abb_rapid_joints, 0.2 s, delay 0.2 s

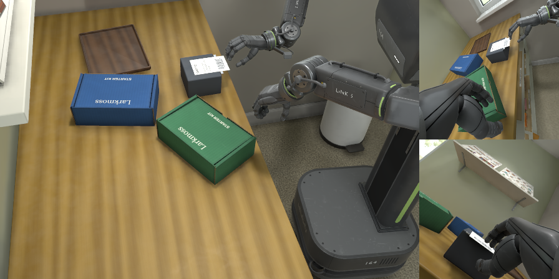R joints 69 62 -111 120 -46 -56 126, 525 -178 77, 71 25 -66, 66 10 74, 31, tips 13 18 104, 18 61 105, 3 61 106, -11 61 102, -23 63 92. L joints 120 56 -124 118 93 -45 21, 476 166 167, -13 2 -99, -76 64 11, 36, tips 13 -15 104, 17 -64 106, 4 -64 105, -10 -64 103, -23 -66 92. Torso joints 711. Base. Camera 733 955 958, -8 -67 -74, -99 10 1
T_ROB_R: MoveAbsJ [68.6,61.8,-111.3,120.4,-46.3,-56.0,126.0], vmax, fine, tool0;
T_ROB_R: g_MoveTo 31.0;
T_ROB_R: Set_thumb [12.8,17.8,104.2];
T_ROB_R: Set_index [17.7,61.5,105.2];
T_ROB_R: Set_middle [3.2,61.4,105.6];
T_ROB_R: Set_ring [-10.6,61.2,102.1];
T_ROB_R: Set_little [-23.4,63.2,92.0];
T_ROB_L: MoveAbsJ [119.5,56.0,-123.7,117.5,93.5,-44.8,20.7], vmax, fine, tool0;
T_ROB_L: g_MoveTo 36.1;
T_ROB_L: Set_thumb [12.7,-15.1,104.2];
T_ROB_L: Set_index [17.4,-63.7,105.7];
T_ROB_L: Set_middle [3.5,-63.9,105.4];
T_ROB_L: Set_ring [-10.5,-64.4,102.6];
T_ROB_L: Set_little [-23.0,-65.7,91.6];
Set_torso [711.3];
Set_base [0.0,0.0,0.0];

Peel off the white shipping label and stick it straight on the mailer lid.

T_ROB_R: MoveAbsJ [69.5,57.4,-108.6,113.8,-43.2,-52.5,126.3], vmax, fine, tool0;
T_ROB_R: g_MoveTo 22.4;
T_ROB_R: Set_thumb [12.9,26.0,102.7];
T_ROB_R: Set_index [17.6,57.6,104.6];
T_ROB_R: Set_middle [3.3,57.8,104.9];
T_ROB_R: Set_ring [-10.6,59.5,102.1];
T_ROB_R: Set_little [-23.4,60.7,92.0];
T_ROB_L: MoveAbsJ [119.6,56.0,-123.7,117.6,93.4,-44.8,20.8], vmax, fine, tool0;
T_ROB_L: Set_thumb [12.9,-14.8,104.3];
T_ROB_L: Set_index [17.4,-63.9,105.7];
T_ROB_L: Set_middle [3.6,-64.0,105.4];
T_ROB_L: Set_ring [-10.5,-64.2,102.5];
T_ROB_L: Set_little [-23.1,-65.5,91.6];
Set_base [0.1,0.0,0.0];
